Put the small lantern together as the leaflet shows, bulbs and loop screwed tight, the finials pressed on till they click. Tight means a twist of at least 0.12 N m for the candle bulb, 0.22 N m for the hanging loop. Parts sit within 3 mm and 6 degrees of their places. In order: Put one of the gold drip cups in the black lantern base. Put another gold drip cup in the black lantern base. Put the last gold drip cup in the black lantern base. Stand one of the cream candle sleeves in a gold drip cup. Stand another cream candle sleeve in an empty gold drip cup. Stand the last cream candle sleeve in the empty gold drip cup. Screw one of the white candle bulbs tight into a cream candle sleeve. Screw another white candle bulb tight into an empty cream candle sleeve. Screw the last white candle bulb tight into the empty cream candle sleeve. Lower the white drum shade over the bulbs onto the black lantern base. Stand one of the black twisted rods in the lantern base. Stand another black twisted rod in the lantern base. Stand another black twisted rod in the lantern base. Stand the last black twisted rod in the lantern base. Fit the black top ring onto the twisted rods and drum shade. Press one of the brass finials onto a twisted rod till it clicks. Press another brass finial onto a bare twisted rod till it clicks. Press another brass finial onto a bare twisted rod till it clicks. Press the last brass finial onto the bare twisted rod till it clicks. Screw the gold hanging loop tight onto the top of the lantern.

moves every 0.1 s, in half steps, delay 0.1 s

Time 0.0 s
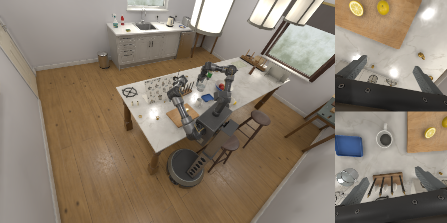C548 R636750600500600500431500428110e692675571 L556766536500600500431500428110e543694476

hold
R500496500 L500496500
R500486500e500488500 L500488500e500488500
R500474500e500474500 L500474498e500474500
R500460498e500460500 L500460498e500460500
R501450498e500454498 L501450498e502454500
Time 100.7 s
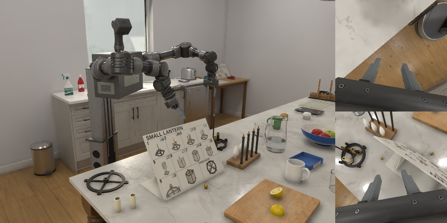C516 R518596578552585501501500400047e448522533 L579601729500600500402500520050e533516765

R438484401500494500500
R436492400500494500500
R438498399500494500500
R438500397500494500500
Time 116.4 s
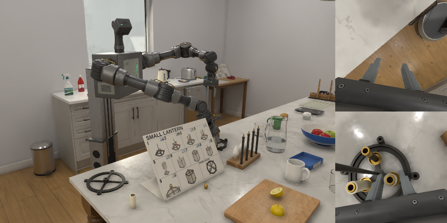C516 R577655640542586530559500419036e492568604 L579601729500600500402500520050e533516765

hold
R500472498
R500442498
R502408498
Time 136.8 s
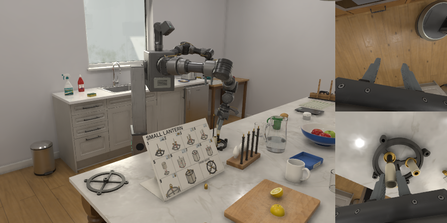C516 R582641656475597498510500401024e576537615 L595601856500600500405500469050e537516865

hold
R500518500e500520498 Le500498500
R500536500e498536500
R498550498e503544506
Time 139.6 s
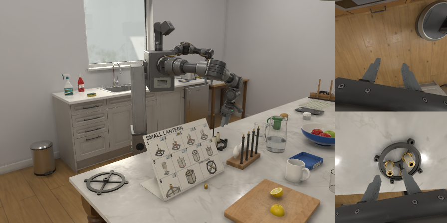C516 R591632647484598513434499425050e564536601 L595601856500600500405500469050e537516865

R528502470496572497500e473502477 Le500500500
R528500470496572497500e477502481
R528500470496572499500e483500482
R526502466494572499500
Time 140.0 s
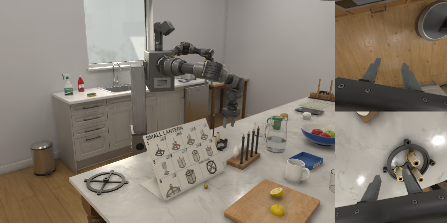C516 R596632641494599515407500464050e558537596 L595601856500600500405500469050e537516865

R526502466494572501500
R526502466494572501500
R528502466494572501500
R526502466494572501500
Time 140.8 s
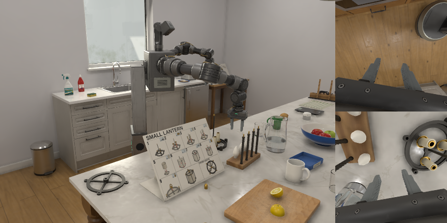C516 R607633628505599509419499559050e555540593 L595601856500600500405500469050e537516865

R526500466496572503500
R524502467497572504500
R522502467497572506500
R524502467499572506500
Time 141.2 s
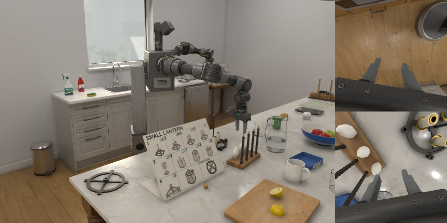C516 R611633621506600503457499590050e557540595 L595601856500600500405500469050e537516865

R524502467499572504500
R522500469499570504500
R520500471499566504500
R519500473499560504500
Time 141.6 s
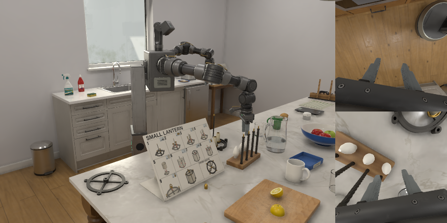C516 R616633615503600501504499600050e560541597 L595601856500600500405500469050e537516865

R515502478499550504500e516500516
R512500482498540502500
R508500487498528502500
R505500491500518500500
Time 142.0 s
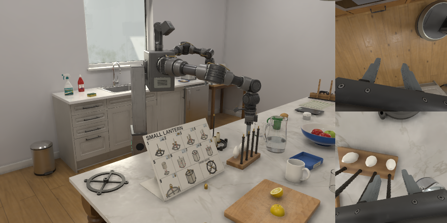C516 R619634610501600500537500593050e563542600 L595601856500600500405500469050e537516865

R503500496500510500500
hold
hold
hold
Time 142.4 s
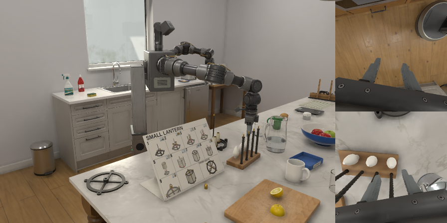C516 R619634609500600499543500590050e564542601 L595601856500600500405500469050e537516865

R495522505500498500500
R491546507
R489562508
R495562505
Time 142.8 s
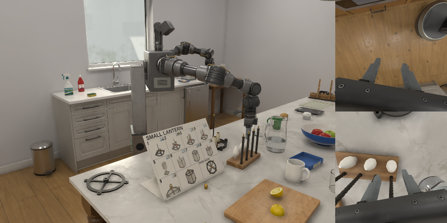C516 R618639610500600499542500591050e564544601 L595601856500600500405500469050e537516865

R496560503
R498558500
R498554500
R500546500
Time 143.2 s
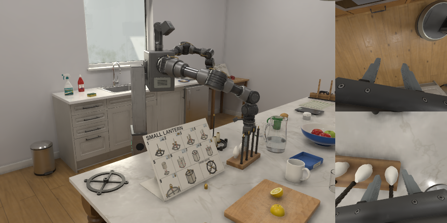C516 R618651611500600499542501591050e565551603 L595601856500600500405500469050e537516865

R500528500
hold
hold
hold
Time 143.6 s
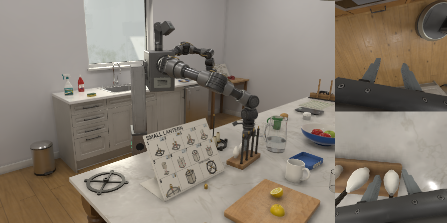C516 R618656611500600500542500591050e566554605 L595601856500600500405500469050e537516865

R500500500502500500460
R500500500502500500460
R500500500500500500460
R500500500500500500460
R500500500500500500490
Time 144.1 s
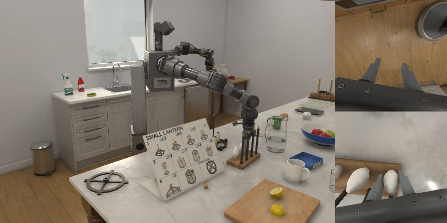C516 R618656611500600500542500591032e566554605 L595601856500600500405500469050e537516865

R498500500500500500490
R498500500500500500490
hold
R500500500
hold
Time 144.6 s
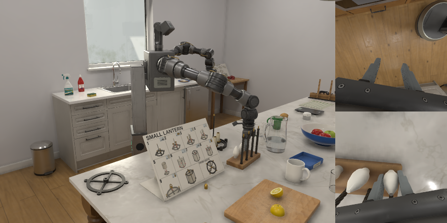C516 R618656611500600500542500591031e566554605 L595601856500600500405500469050e537516865

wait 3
R500472500e497478492
R500444500e494462485
R500412500
R496398503
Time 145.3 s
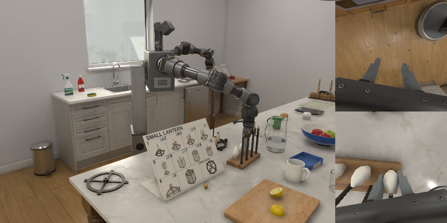C516 R618651611500600500542500591031e565551603 L596601856500600500405500469050e537516865

R495394509500496502500
R495404521500488502500
R491430538498472502500e498454498
R489450556498454500500e504454503
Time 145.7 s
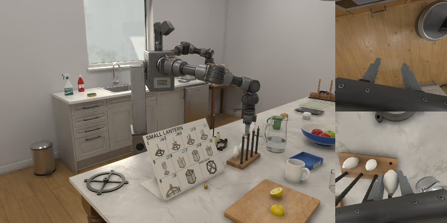C516 R617632612500600500539500592031e562542599 L595601856500600500405500469050e537516865

R484462575500440500500e510452511
R481464587500432500500e514462514
R478464594500430502500e519470520
R478466594500430502500e521470523
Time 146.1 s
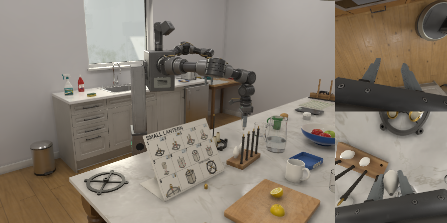C516 R614623626501600499503501600031e563533601 L595601856500600500405500469050e537516865

R478466594502428502500e524460531
R480464591500430502500e527460535
R478464592500430502500e530464540
R478464592500430500500
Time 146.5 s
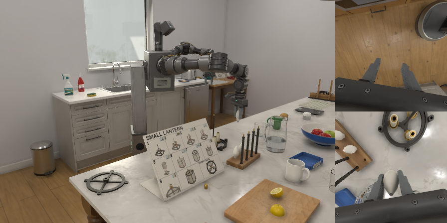C516 R610616644500600500456500590031e568526606 L595601856500600500405500469050e537516865

R478464594502428500500
R478464594502428500500
R480464593500430502500e533452564
R480466591500430502500e529444569
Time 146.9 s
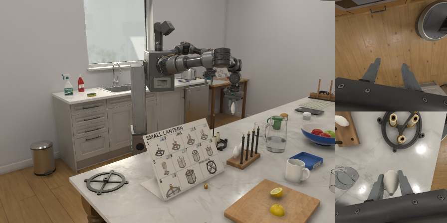C516 R606609662501600500419501558031e574520615 L595601856500600500405500469050e537516865

R481466585500434500500
R480470577500440500500
R484474565502452500500
R489480552502460500500
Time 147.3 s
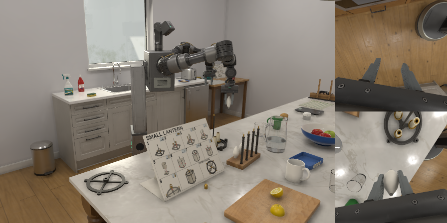C516 R602603679501600499401501517031e579511628 L595602856500600500405500469050e537516865

R493486535500472500500
R495490523500482500500
R496494513500490502500
hold
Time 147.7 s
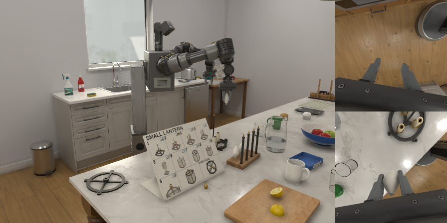C516 R601600687501600500400501495031e581509634 L595601856500600500405500469050e537516865

R500500500500500500500
hold
hold
B500500495
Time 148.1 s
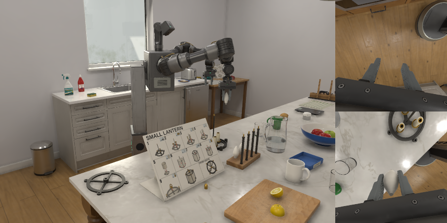C516 R600599688500600500400500494031e582508634 L595601856500600500405500469050e537516865

B500500482
B500500463
R499500494 L503498494 B500500447
B500500439
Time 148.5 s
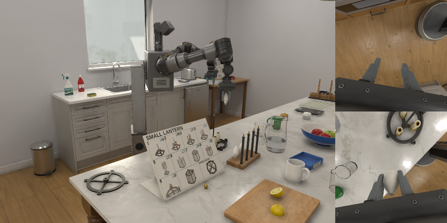C516 R598599682500600499400500499031e577508629 L601602851500600500403500474050e544516862

B500500440
B500500448
B500500463
B500500483
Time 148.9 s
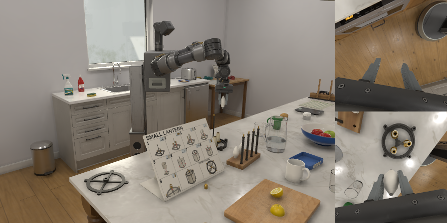C516 R588600659500600500401500516031e558509612 L620601824500600500400500491050e565516847

L497502510
R501498508
R503500504
hold
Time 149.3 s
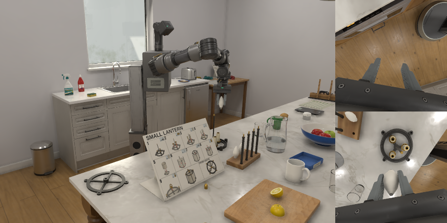C516 R586599657500600500402500519031e554508609 L623601821500600500400500494050e569516844

L499498496
hold
hold
hold
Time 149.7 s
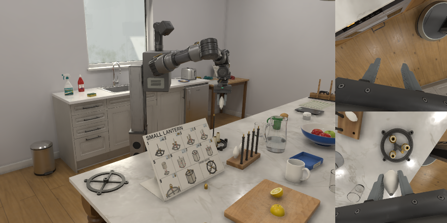C516 R586600657500600500402500519031e554509609 L623601821500600500400500494050e568516844

hold
hold
R497528496
R493560495
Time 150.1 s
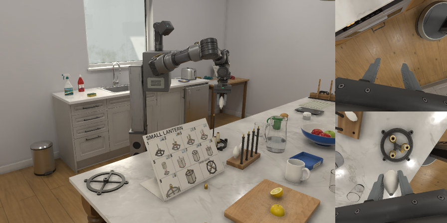C516 R586599657500600500402500519031e554509609 L623602821500600500400500494050e568516844

R489594495
R490608497
R490614497e518576500
R492608497e517570506
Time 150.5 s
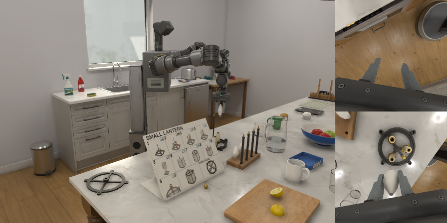C516 R584615656500600500402500519031e557519609 L623601821500600500400500494050e568516844

R494592497e513558506
R496572499
R498540500
R500514500
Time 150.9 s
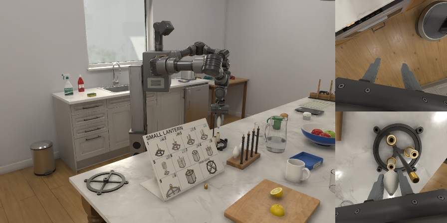C516 R583634656500600500402500519031e560532610 L623601821500600500400500494050e568516844

hold
hold
R500500500
R500504500
R500510500
